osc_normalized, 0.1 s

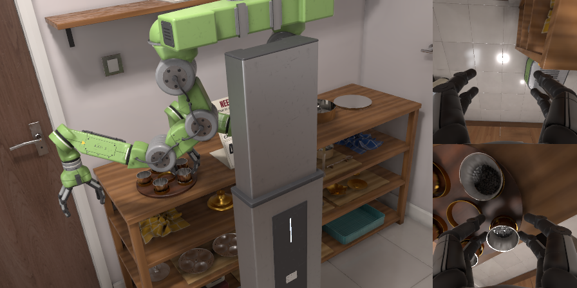R 366 101 58, 0 -1 -100, -55 -84 1, 66, tips 18 -41 147, 18 41 146, -18 30 147, -18 -38 147. L 278 526 121, 0 0 -100, 1 -100 0, 99, tips 18 58 147, 18 -58 147, -18 -58 146, -18 58 146. Base. Camera -981 657 883, 79 -42 -45, -51 -86 -9

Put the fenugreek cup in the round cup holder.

[0.001, 0.003, -0.020, 0.000, 0.000, 0.000, -0.04, 0.000, 0.000, 0.000, 0.000, 0.000, 0.000, 0.000, 0.000, 0.000, 0.000, 0.000, 0.000, 0.000, 0.000, 0.000, 0.000, 0.000, 0.000, -0.58, 0.000, 0.000, 0.000, 0.000, 0.000, 0.000, 0.000, 0.000, 0.000, 0.000, 0.000, 0.000, 0.000, 0.000, 0.000]
